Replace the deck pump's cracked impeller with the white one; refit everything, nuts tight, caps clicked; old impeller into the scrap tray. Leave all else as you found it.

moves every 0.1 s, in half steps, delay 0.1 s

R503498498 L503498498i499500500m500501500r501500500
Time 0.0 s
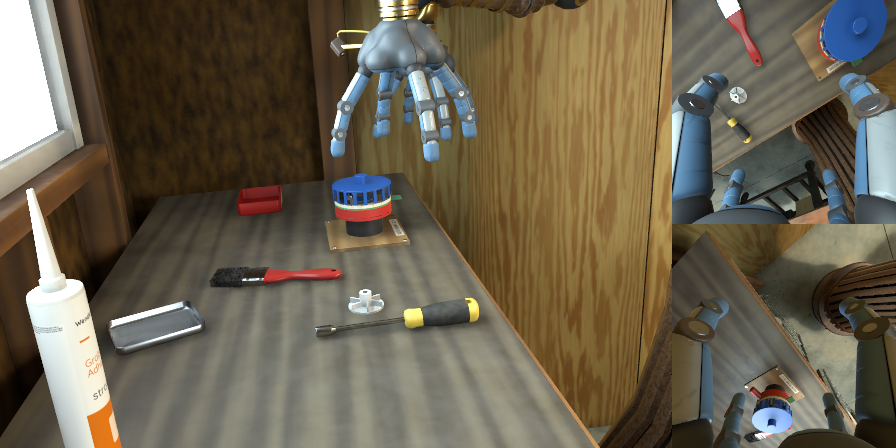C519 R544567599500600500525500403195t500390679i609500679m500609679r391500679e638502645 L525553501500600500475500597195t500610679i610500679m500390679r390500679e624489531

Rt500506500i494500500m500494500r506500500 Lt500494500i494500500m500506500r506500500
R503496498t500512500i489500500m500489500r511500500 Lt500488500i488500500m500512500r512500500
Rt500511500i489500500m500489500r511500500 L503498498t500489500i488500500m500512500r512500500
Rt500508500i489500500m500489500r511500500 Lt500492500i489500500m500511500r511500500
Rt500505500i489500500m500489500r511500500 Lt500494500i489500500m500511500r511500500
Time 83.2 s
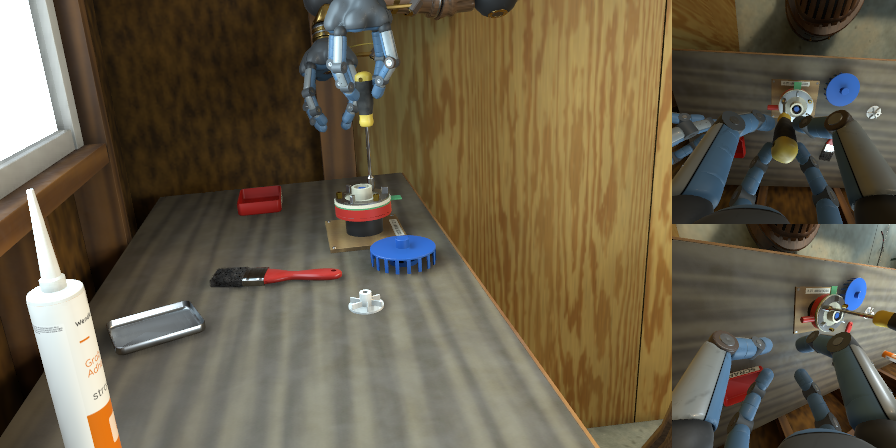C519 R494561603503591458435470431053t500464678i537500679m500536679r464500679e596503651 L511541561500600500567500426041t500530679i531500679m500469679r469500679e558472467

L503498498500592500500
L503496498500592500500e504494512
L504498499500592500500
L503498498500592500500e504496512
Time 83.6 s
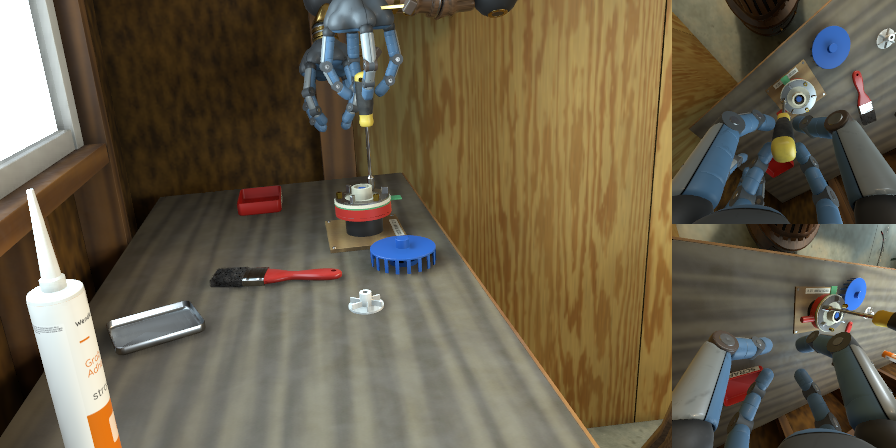C519 R494561603503591458435469431053t500464678i537500679m500536679r464500679e596502651 L511541561500600500503500400041t500530679i531500679m500469679r469500679e558471467

L505500496500592500500
L503498498500592500500e504496509
L504498499500592500500
L503496498500592500500e504496509
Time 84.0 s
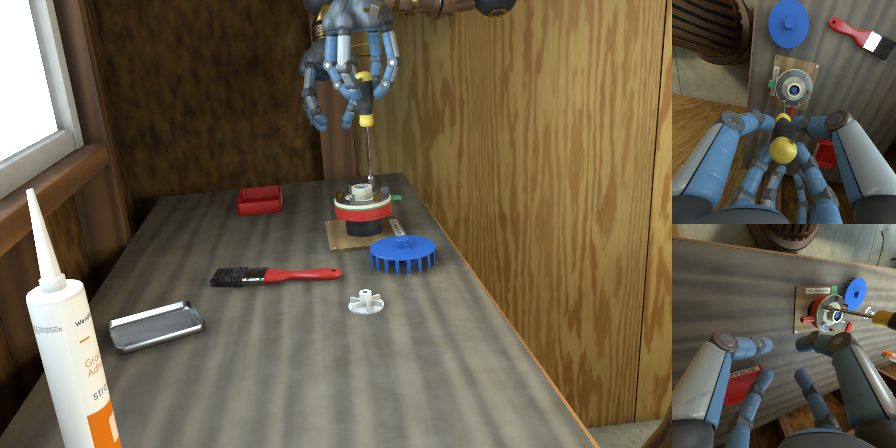C519 R494561603503591458435470431053t500464678i537500679m500536679r464500679e596502651 L511541561500600499444500417041t500530679i531500679m500469679r469500679e558470467

L505498496500592500500
L503498498501592502500e501496509
L503498498501592502500
L503496498500592500500t500497500i496500500m500504500r502500500
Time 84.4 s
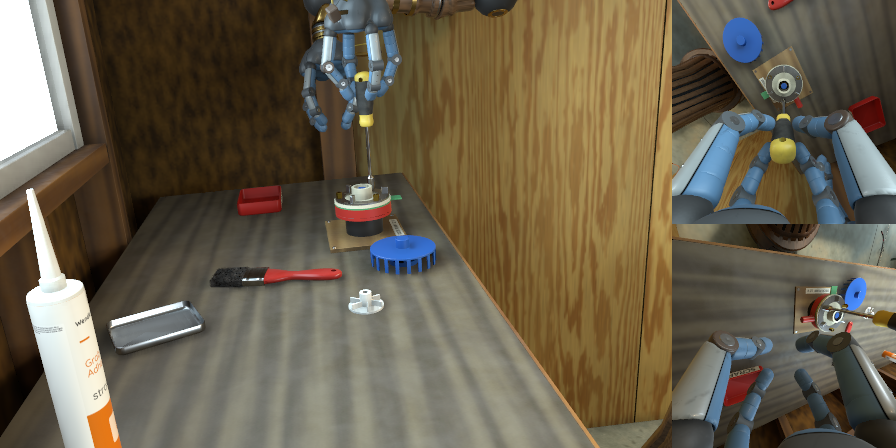C519 R494561603503591458435470431053t500464678i537500679m500536679r464500679e596502651 L511541561500600500404500473041t500530679i531500679m500469679r469500679e557469467

L503496498500594500500t500495500i494500500m500506500r504500500e502496516
L503498498500592500500t500495500i494500499r505500500
L503498498501564502500t500495500i494500499m500505499r505500500
Lr505500500
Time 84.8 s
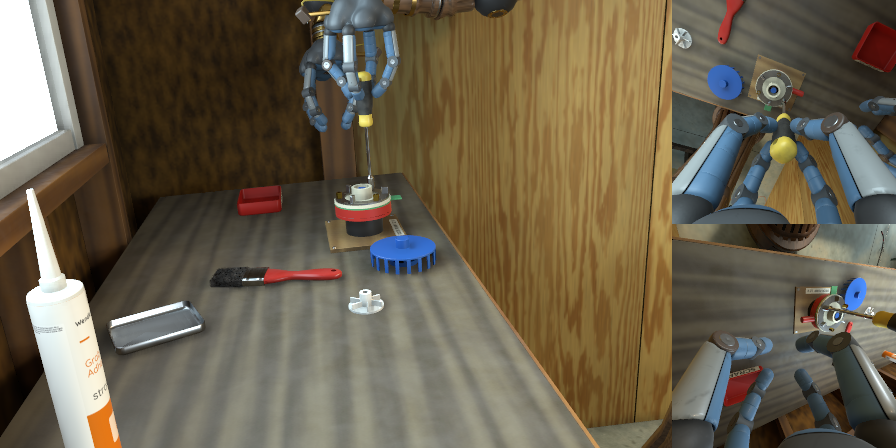C519 R494561603503591458435470431053t500464678i537500679m500536679r464500679e596503651 L511541561500600500410500543030t500525679i525500679m500475679r474500679e557469466

L505498496500476500500t500496498i493500497m500508497r506500497
L505498496500434500500t500490494i485500492m500517491r513500492e503500515
L503498498500412500500t500487492i480500489m500521488r517500490
L502496499500408500500t500487492i480500489m500521488r517499490e505500516
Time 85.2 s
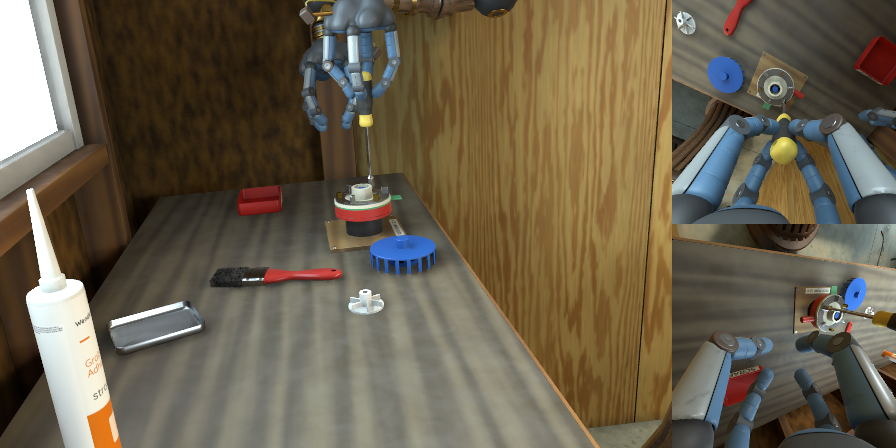C519 R494561603503591458435469431053t500464678i537500679m500536679r464500679e596502651 L511541561500600499400500505026t500523678i522500678m500477678r478501677e557469466

L504496499500408500500t500486492i480500489m501522488r517499490
L504496499501408502500r518499490
L503498498501408502500e503504510
L502498496500406500500
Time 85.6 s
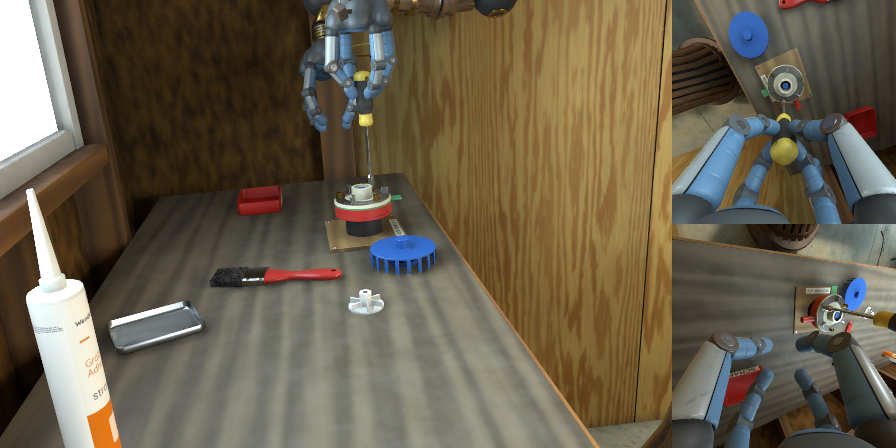C519 R494561603503591458435470431053t500464678i537500679m500536679r464500679e596502651 L511541561500600500416500446026t500523678i522500678m500477678r478501677e557470467

L503496498500406500500
L504496499500408500500e505504511
L503498498500408500500
L503498498500408500500e504500512
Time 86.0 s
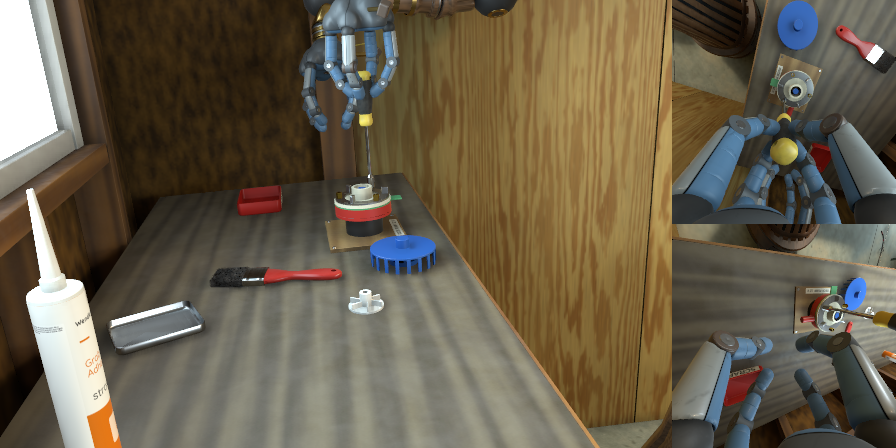C519 R494561603503591458435470431053t500464678i537500679m500536679r464500679e596502651 L511541561500600499480499402026t500523678i522500678m500477678r478501677e558470467

L505498496500408500500
L502496496501408502500
L503496498501408502500e503506510
L503498498500408500500
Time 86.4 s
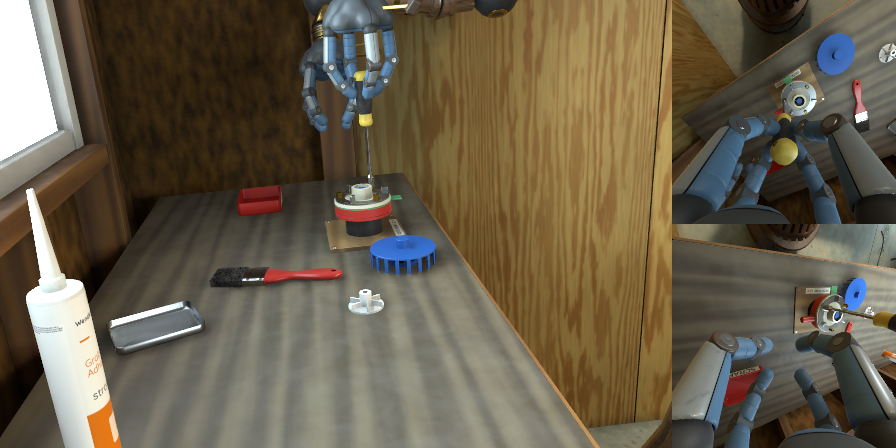C519 R494561603503591458435470431053t500464678i537500679m500536679r464500679e596502651 L511541561500600500548500412026t500523678i522500678m500477678r478500677e558471467

L503498498500408500500
L505498496500408500500i480499489r517500491e503504510
L505496496500408500500
L503496498500408500500
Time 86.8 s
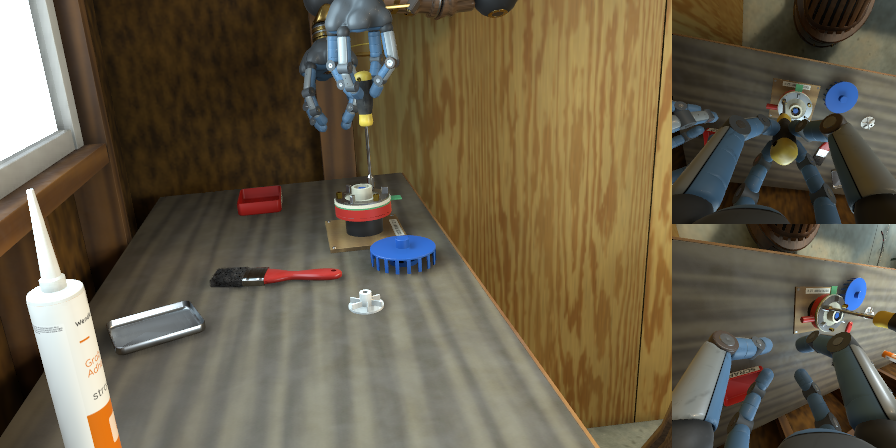C519 R494561603503591458435470431053t500464678i537500679m500536679r464500679e596502651 L511541561501600500590499457026t500523678i522500678m500477678r478501677e558472467

L503498498500408500500e504504512
L503498498500408500500
L505496496498408501500
L506498498500408500500e504506512
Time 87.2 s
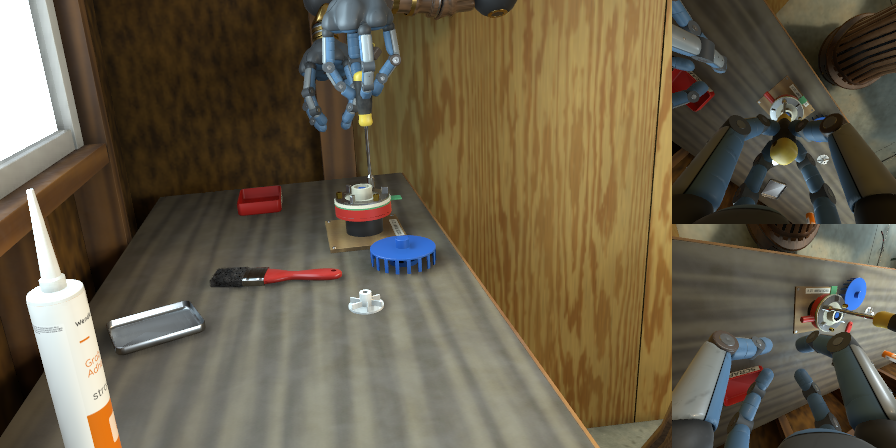C519 R494561603503591458435470431053t500464678i537500679m500536679r464500679e596502651 L511541561501600500594499534026t500523678i522500678m500477678r478501677e558474467

L504498499501408502500
L503498498500406500500i480499488m502522487e504504512
L503498498500406500500
L503496498500408500500t500490495i486500492m501516491r512499494
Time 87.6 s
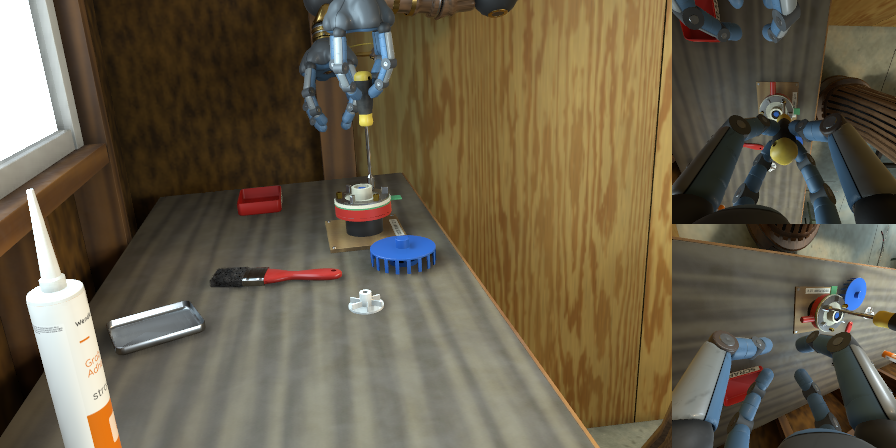C519 R494561603503591458435470431053t500464678i537500679m500536679r464500679e596502651 L511541561500600500549500587026t500523678i522500677m500477678r478501677e558475467

L503496498500408500500t500497499i496500498m500505498r504500499
L505498496500410500500t500501500i501500500m500499500r499500500
L505498496498440501500t500501500i501500500m500499500r499500500
L503498498498478501500t500502500i501500500m500498500r498500500
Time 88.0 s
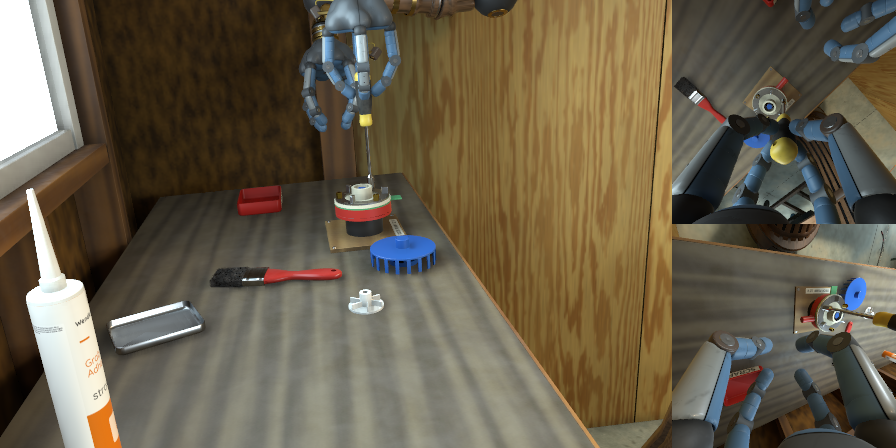C519 R494561603503591458435470431053t500464678i537500679m500536679r464500679e596502651 L511541561500600500490500600030t500525678i524500678m500475679r476501678e559478467

Lt500502500i502500500m500498500r498500500
L503498498501500502500t500503499i503500499m500497499r496500499
Li503500500
Lt500503500i504500500m500497500r497500500
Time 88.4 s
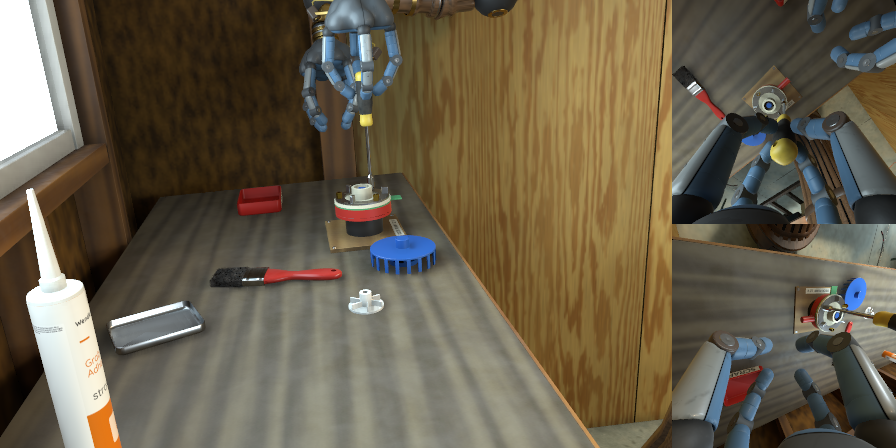C519 R494561603503591458435469431053t500464678i537500679m500536679r464500679e596502651 L511541561500600500488500599034t500527678i526500677m500473678r474501677e559478467

L503498498500504500500t500502501i504500501m500497501r497500502
L503498498500532500500t500502501e500482510
L503498498500568500500
L503496498500588500500
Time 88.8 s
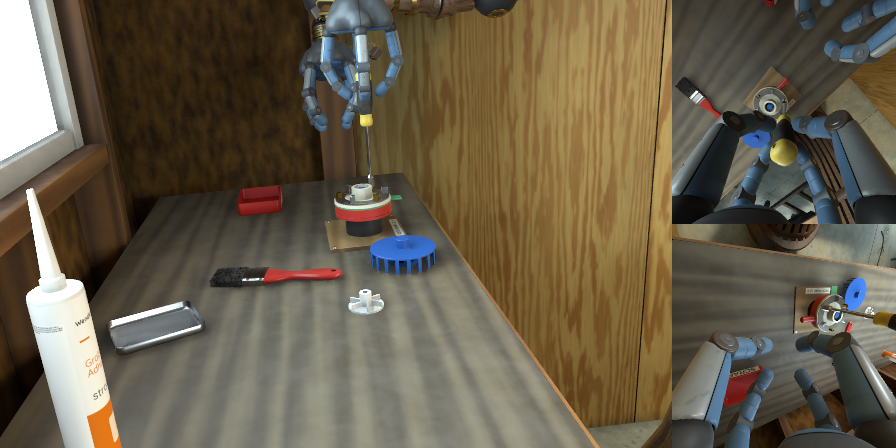C519 R494561603503591458435470431053t500464678i537500679m500536679r464500679e596502651 L511541561500600500514500599040t500530678i530500678m500470678r470501679e558476467

L506498498500594500500r499499500e501488512
L505498496500594500500
L503496498500592500500
L503498498502592499500m500499500
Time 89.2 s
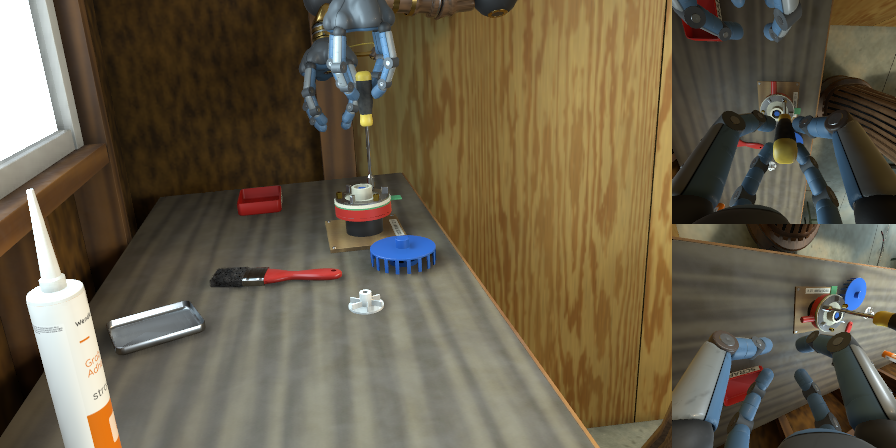C519 R494561603503591458435470431053t500464678i537500679m500536679r464500679e596502651 L511541561500600500576500566040t500530678i530500678m500470679r469500679e558475467

L503498498502592499500e501488512
L503498498500592500500
L503496498500592500500
L506498498500594500500
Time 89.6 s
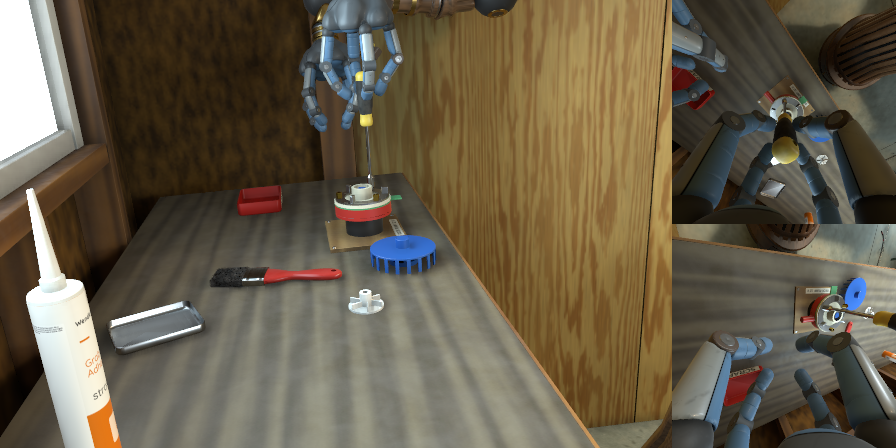C519 R494561603503591458435470431053t500464678i537500679m500536679r464500679e596502651 L511541561501600500600499501041t500530678i530500678m500469679r469500679e558473467

L503498498500594500500e503494515
L503498498500592500500
L503498498501592502500e501492512
L503498498501592502500
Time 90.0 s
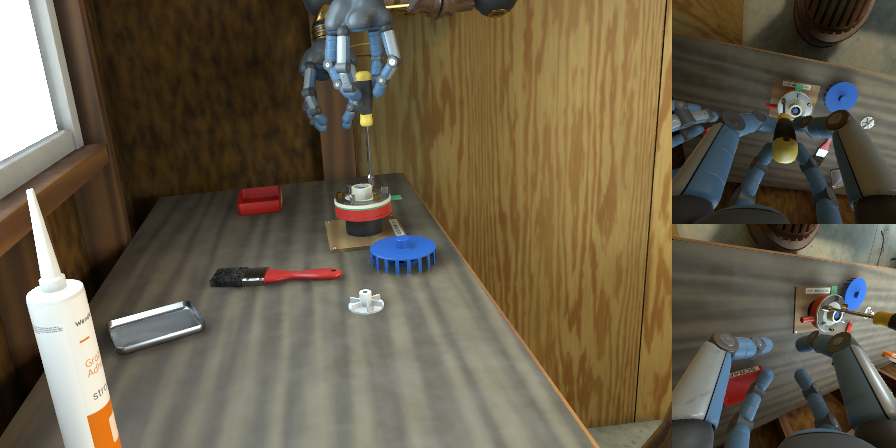C519 R494561603503591458435470431053t500464678i537500679m500536679r464500679e596502651 L511541561501600500581499442041t500530678i530500678m500469679r469500679e558472467

L503496498500592500500
L504498499500592500500e503494515
L504498499500592500500
L503498498500592500500
